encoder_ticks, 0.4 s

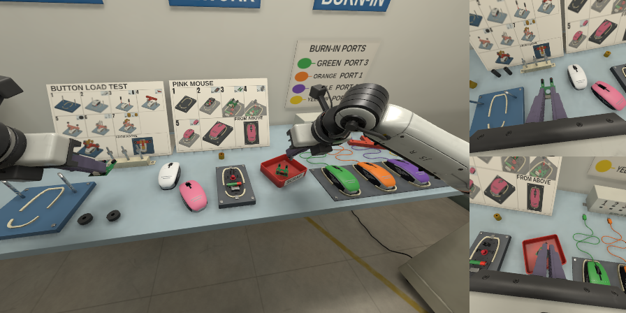R joints 77 45 -61 112 -123 88 50, 578 -185 103, 63 9 -77, 14 -99 0, 6. L joints 91 83 -66 133 -106 85 54, 457 348 140, 65 6 -76, 9 -100 0, 15. Torso joints 207. Base. Head 0 36. Camera 158 0 391, 81 0 -59, 0 -100 0
2927,2565,1360,3323,651,3047,2619,6,3087,2998,1293,3567,844,3011,2665,15,207,0,0,2048,2048,2458

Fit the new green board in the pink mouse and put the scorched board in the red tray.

2927,2566,1360,3324,651,3046,2618,6,3115,2760,1220,3574,752,3114,2881,11,207,0,0,2048,2048,2456
